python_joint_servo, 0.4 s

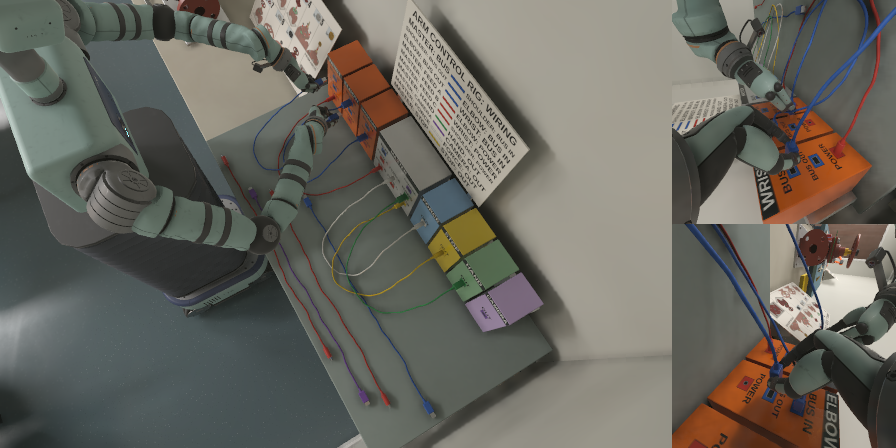R joints 41 33 -48 83 62 -33 -58, 579 -75 920, 76 2 -65, -3 100 -1, 6, tips 13 25 104, 13 50 105, 6 38 53. L joints 46 26 -45 85 56 -52 -39, 576 21 966, 70 3 -72, -2 100 3, 6, tips 13 -26 104, 14 -50 105, 6 -37 53. Torso joints 345. Base. Camera 242 -707 2058, 16 28 -95, 88 -48 1
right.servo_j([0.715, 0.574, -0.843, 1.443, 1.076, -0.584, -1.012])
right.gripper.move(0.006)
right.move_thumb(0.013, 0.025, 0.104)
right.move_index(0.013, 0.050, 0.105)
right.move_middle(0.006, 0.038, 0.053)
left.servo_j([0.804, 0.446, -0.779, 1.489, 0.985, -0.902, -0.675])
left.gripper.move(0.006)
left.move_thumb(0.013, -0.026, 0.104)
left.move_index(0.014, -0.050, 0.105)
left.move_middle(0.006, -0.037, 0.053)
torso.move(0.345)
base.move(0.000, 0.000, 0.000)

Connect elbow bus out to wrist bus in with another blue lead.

right.servo_j([0.755, 0.561, -0.878, 1.365, 1.156, -0.537, -1.097])
right.gripper.move(0.000)
right.move_thumb(0.014, 0.036, 0.101)
right.move_index(0.015, 0.040, 0.101)
left.servo_j([0.820, 0.431, -0.789, 1.418, 1.010, -0.836, -0.746])
left.gripper.move(0.000)
left.move_thumb(0.014, -0.030, 0.103)
left.move_index(0.014, -0.044, 0.103)
left.move_middle(0.006, -0.038, 0.052)
